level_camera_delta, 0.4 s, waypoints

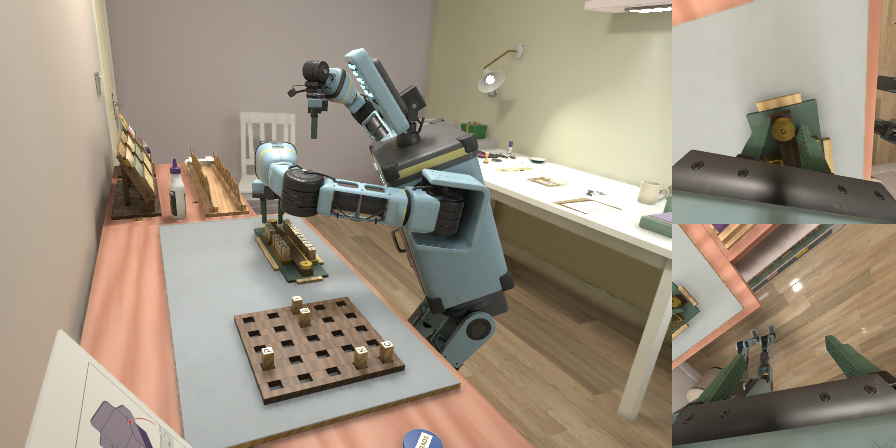R -67 252 1616, 0 100 0, -3 0 100, 110. L -175 474 1302, 0 100 0, 100 0 -7, 39. Base. Camera 1509, 2 35 94, 100 -4 0

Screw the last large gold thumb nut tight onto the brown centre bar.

R500500500 L500500500500398500500 B500500500
